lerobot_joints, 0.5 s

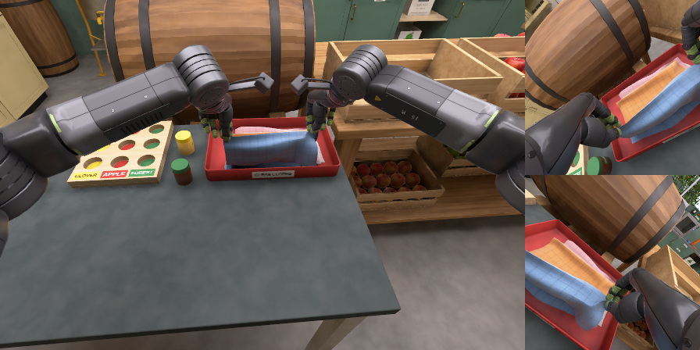R joints 89 34 -79 79 -118 66 -140, 649 -164 109, -1 3 -100, 99 13 -1, 0, tips 15 43 123, 21 56 125, 4 55 125, -13 50 122, -28 52 110. L joints 90 21 -80 83 52 -80 64, 617 54 126, 0 -2 -100, -100 -3 0, 0, tips 16 -37 125, 23 -51 126, 5 -48 125, -12 -47 122, -28 -49 109. Torso joints 244. Base. Head -3 42. Camera 120 -5 512, 68 -4 -73, -5 -100 0
{"right_j1.pos": 88.8, "right_j2.pos": 34.3, "right_j3.pos": -79.2, "right_j4.pos": 78.8, "right_j5.pos": -118.0, "right_j6.pos": 66.0, "right_j7.pos": -139.6, "right_grip.pos": 0, "right_thumb_x.pos": 15.0, "right_thumb_y.pos": 42.6, "right_thumb_z.pos": 122.6, "right_index_x.pos": 20.8, "right_index_y.pos": 55.7, "right_index_z.pos": 125.2, "right_middle_x.pos": 4.1, "right_middle_y.pos": 54.8, "right_middle_z.pos": 124.8, "right_ring_x.pos": -12.7, "right_ring_y.pos": 50.1, "right_ring_z.pos": 121.9, "right_little_x.pos": -27.9, "right_little_y.pos": 51.7, "right_little_z.pos": 109.6, "left_j1.pos": 90.4, "left_j2.pos": 21.3, "left_j3.pos": -79.6, "left_j4.pos": 83.1, "left_j5.pos": 52.1, "left_j6.pos": -79.8, "left_j7.pos": 63.9, "left_grip.pos": 0, "left_thumb_x.pos": 16.1, "left_thumb_y.pos": -36.8, "left_thumb_z.pos": 125.2, "left_index_x.pos": 22.8, "left_index_y.pos": -50.9, "left_index_z.pos": 125.9, "left_middle_x.pos": 5.3, "left_middle_y.pos": -48.4, "left_middle_z.pos": 125.3, "left_ring_x.pos": -12.3, "left_ring_y.pos": -47.2, "left_ring_z.pos": 121.8, "left_little_x.pos": -27.9, "left_little_y.pos": -49.0, "left_little_z.pos": 109.2, "t1.pos": 244.0, "forward.pos": 0.0, "left.pos": 0.0, "turn_left.pos": 0.0, "pan.pos": -3.0, "tilt.pos": 42.1}

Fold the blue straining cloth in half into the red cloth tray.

{"right_j1.pos": 88.7, "right_j2.pos": 34.3, "right_j3.pos": -79.3, "right_j4.pos": 78.7, "right_j5.pos": -118.1, "right_j6.pos": 65.9, "right_j7.pos": -139.5, "right_grip.pos": 0, "right_thumb_x.pos": 18.8, "right_thumb_y.pos": 69.1, "right_thumb_z.pos": 108.8, "right_index_x.pos": 19.4, "right_index_y.pos": 38.7, "right_index_z.pos": 117.8, "right_middle_x.pos": 4.6, "right_middle_y.pos": 46.6, "right_middle_z.pos": 120.8, "right_ring_x.pos": -12.7, "right_ring_y.pos": 50.9, "right_ring_z.pos": 121.9, "right_little_x.pos": -27.8, "right_little_y.pos": 51.7, "right_little_z.pos": 109.6, "left_j1.pos": 90.1, "left_j2.pos": 21.3, "left_j3.pos": -79.6, "left_j4.pos": 83.1, "left_j5.pos": 51.9, "left_j6.pos": -79.6, "left_j7.pos": 63.9, "left_grip.pos": 0, "left_thumb_x.pos": 19.5, "left_thumb_y.pos": -72.3, "left_thumb_z.pos": 107.8, "left_index_x.pos": 18.4, "left_index_y.pos": -30.6, "left_index_z.pos": 116.9, "left_middle_x.pos": 5.1, "left_middle_y.pos": -40.4, "left_middle_z.pos": 120.9, "left_ring_x.pos": -12.3, "left_ring_y.pos": -47.1, "left_ring_z.pos": 121.8, "left_little_x.pos": -27.7, "left_little_y.pos": -49.8, "left_little_z.pos": 109.2, "t1.pos": 244.0, "forward.pos": 0.0, "left.pos": -0.1, "turn_left.pos": 0.0, "pan.pos": -3.0, "tilt.pos": 42.1}
